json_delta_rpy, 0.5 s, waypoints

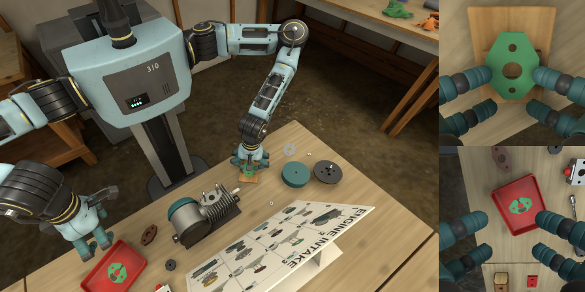R 410 -265 217, 0 0 -100, 100 0 0, 39, tips 19 -28 112, 19 28 112, -19 28 112, -19 -27 112. L 369 208 12, 0 0 -100, -67 -74 0, 32, tips 18 24 110, 19 -24 110, -19 -22 109, -19 22 109. Base. Camera 706 -87 723, -54 28 -79, 54 84 -7

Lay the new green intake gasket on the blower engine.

{"right": {"position": {"x": 0.2, "y": 0.2, "z": 0.0}, "thumb": {"thumb_x": 0.0, "thumb_y": -0.1, "thumb_z": 0.0}, "index": {"index_x": 0.0, "index_y": 0.6, "index_z": 0.3}, "middle": {"middle_x": 0.0, "middle_y": -0.2, "middle_z": -0.1}, "ring": {"ring_x": 0.0, "ring_y": -0.2, "ring_z": 0.1}}, "left": {"position": {"x": 0.0, "y": -0.3, "z": 32.3}, "rotation": {"roll": 0.1, "pitch": 0.1, "yaw": 0.0}, "grip": 0.15, "thumb": {"thumb_x": 0.0, "thumb_y": -6.2, "thumb_z": -3.2}, "index": {"index_x": 0.0, "index_y": 8.7, "index_z": -4.4}, "middle": {"middle_x": 0.0, "middle_y": 6.7, "middle_z": -3.2}, "ring": {"ring_x": 0.0, "ring_y": -6.7, "ring_z": -3.2}}, "base": {"forward": 0.1, "left": 0.0, "turn_left": 0.0}}
